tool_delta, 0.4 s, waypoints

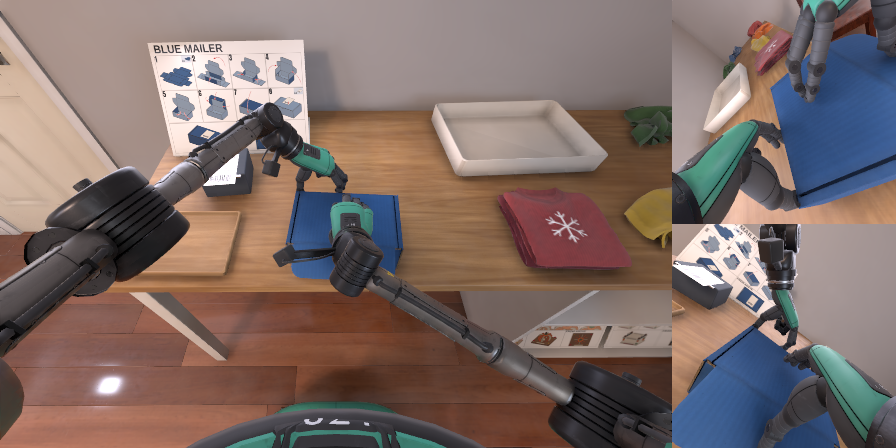R 9 492 360, -2 94 33, 1 -33 94, 96, tips 14 -22 117, 22 104 125, 4 106 125, -12 107 121, -28 105 102. L -39 519 506, -1 100 7, -100 -1 -5, 73, tips 14 -3 124, 23 -91 125, 6 -91 125, -10 -41 66, -21 -39 60. Base. Head 0 49. Camera 585, 0 79 62, 100 0 0

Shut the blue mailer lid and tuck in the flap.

R499491499498500500500t502506503i500502500m500500500r500500500l500500500 L499500501500500499499t501499500i500500500m500501500r500500500l500500500 B500500500 E500499
